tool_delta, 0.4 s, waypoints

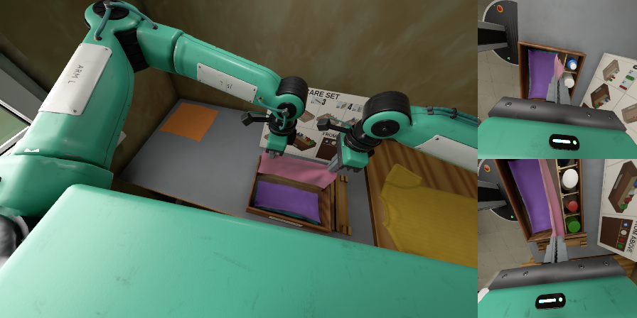R 288 430 244, -1 100 0, 27 0 96, 2. L 107 430 293, -1 100 -1, 27 1 96, 2. Base. Head 12 57. Camera 656, 0 84 54, 100 0 0

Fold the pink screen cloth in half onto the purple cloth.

R484510518500499500499 L485510518500499500499 B500500500 E500500
